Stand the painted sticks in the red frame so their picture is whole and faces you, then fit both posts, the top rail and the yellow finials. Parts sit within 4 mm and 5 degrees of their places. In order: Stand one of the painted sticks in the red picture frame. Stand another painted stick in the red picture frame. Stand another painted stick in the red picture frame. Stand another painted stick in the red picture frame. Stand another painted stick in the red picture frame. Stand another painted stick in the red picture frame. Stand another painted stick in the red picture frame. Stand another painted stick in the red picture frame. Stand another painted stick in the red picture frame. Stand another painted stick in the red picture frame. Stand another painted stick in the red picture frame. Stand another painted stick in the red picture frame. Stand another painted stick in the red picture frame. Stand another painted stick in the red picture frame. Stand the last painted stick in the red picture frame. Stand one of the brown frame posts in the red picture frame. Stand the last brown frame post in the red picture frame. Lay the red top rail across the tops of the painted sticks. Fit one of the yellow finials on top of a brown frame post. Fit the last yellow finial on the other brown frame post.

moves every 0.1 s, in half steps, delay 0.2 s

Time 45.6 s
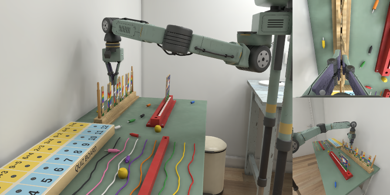C514 R463560569500600500598500478002e528512507

R506452501
R517452501
R543466502e519474478
R571488504
R593498514
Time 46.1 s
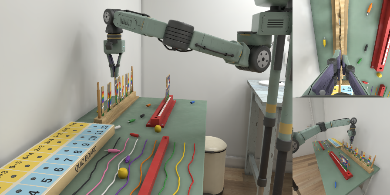C514 R466550570500600500598500478002e529508507

R599502524e524492463
R606504529e520492470
R606504529e518492475
R605504531e515490483
R605506531e512488488
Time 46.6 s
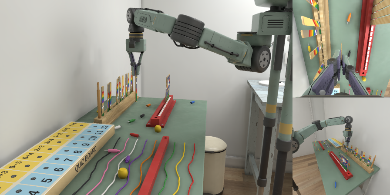C514 R492550575499600500598501478002e535504497

R601504529e510490493
R598504527e506492496
R573502523e502494501
R550502516e501492503
R524502509
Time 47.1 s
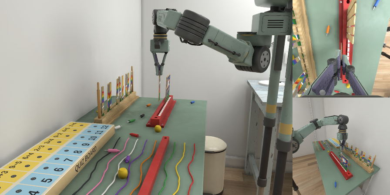C514 R518551582500600500598500478002e538501494

hold
R500500500
hold
R500502500
R499510502
R500520504
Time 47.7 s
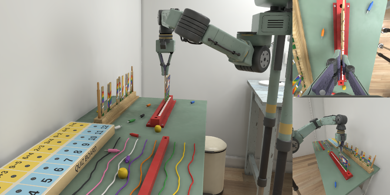C514 R523552583500600500598500479002e539500495

R502528505501500503500
R504534502
R505530498502500505500
R505522498502500505500
R503512499
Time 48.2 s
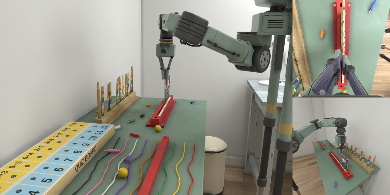C514 R523557584499600500598501478002e537503495

hold
hold
R502500501500500500510
R502500501500500500509
R500500500
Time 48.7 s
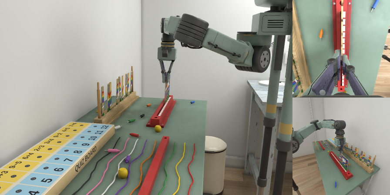C514 R524560584497600501598503478002e538504494

hold
R500498500500500500510
R500484500e504486500
R497468501
R491456505
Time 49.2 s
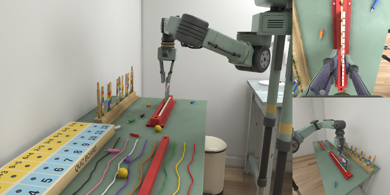C514 R524560584497600501598503478016e538504494

R482454511
R454468527
R430488543e471494553
R414500553499500497500e465498566
R411500554e465506567
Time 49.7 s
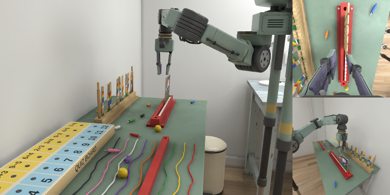C514 R519550587497600501598503478025e537500498

R408500557e465508576
R408500557500500500500e469510578
R408500557e471510581
R406500556e473514587
R414502553500500500500e480514586
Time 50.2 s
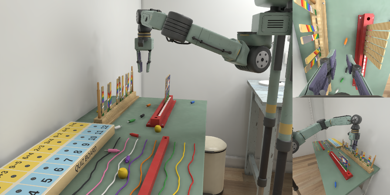C514 R495550602500600500598500478025e527501517

R426508545e486514579
R449526529e490518550
R474544514e492524518
R489548506e494522499
R497540503e496516494
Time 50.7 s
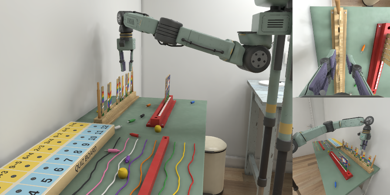C514 R475552614501600500598499478025e522506539

R500522500
hold
hold
R500500500
R500500500500500500475
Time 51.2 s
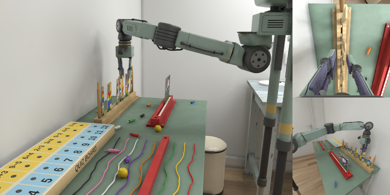C514 R473560615500600500598500479025e521509539

hold
hold
hold
hold
hold
hold
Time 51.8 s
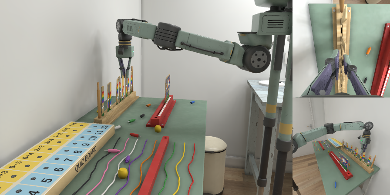C514 R473560615500600500598500479005e521509539

hold
R500498500
R500484500
R500466500
R505454498
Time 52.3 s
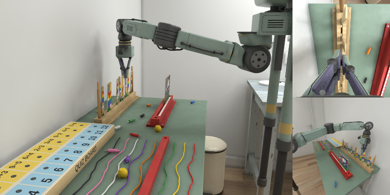C514 R473560615500600500598500479002e521509539

R517450492
R539466476e509478462
R562486460e513480433
R575498442e519484412
R579502429e525488403
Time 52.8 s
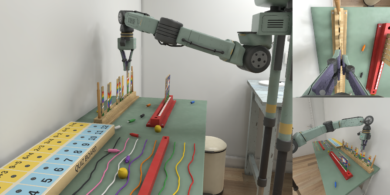C514 R478550613499600500598501478002e523504535

R577502423e528492405
R578502421e535494406
R578502421e540496408
R576502425e543498416
R582504432e544500423
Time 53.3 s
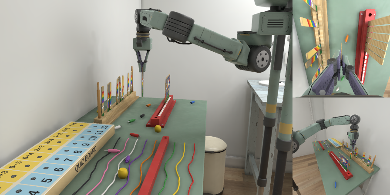C514 R498550594499600501598501479002e530501510

R585506444e542504433
R570508464e531502457
R545508483e517500477
R525504494
hold
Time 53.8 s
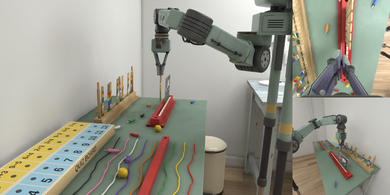C514 R519551578499600500598501479002e541501491

R500500500
hold
R499502502
R501510503
R500520504
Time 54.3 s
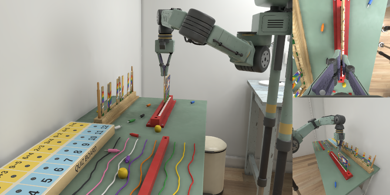C514 R522552578500600500598500479002e542501490

R500530504
R504534502501500503500
R505528498502500505500
R507522499502500505500
R504512500
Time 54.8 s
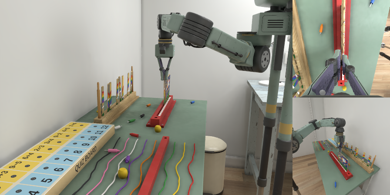C514 R522557579499600500598501478002e540504490

R502504501499500502500
R500500500
hold
R500500500500500500510
R500500500500500500509
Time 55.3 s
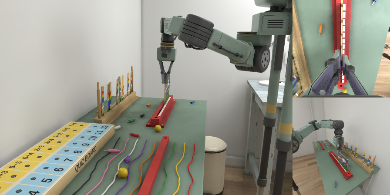C514 R523560578497600501598503479002e541505489

hold
hold
R500498500500500500510
R500484500e504488500
R498466499e506482501
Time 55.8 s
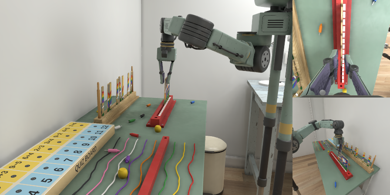C514 R523560578497600501598503479015e541505489

R492454494e509480500
R479456488e509484500
R452470476e507496494
R425488463e502512490
R408500456499500497500e496518494
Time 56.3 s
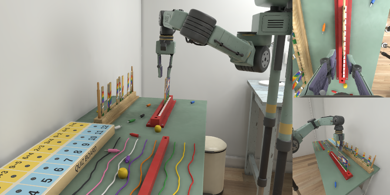C514 R521552577497600501598504479025e543501489

R404502451e495516497
R401500452e492514503
R405500454e490512507
R401500452500500500500e485512513
R402500450e483508518
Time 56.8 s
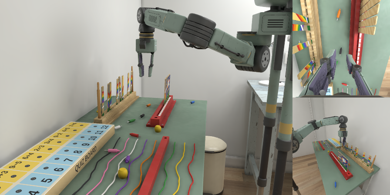C514 R497550566499600501598501478025e542505488

R403500453e481506522
R405500454497500501500e475506530
R410500456e473508534
R419508461e476508533
R447526476499500502500e485514519
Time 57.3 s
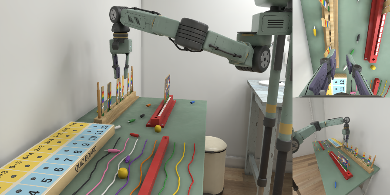C514 R471550553500600501598500478025e537507493

R473542487e491520505
R488546497e495522496
R496540500e499518493
R499524502
hold
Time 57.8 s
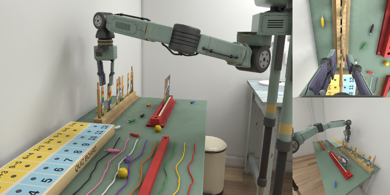C514 R458557547500600500598500478025e533512498

hold
hold
hold
R500500500500500500475
hold
hold
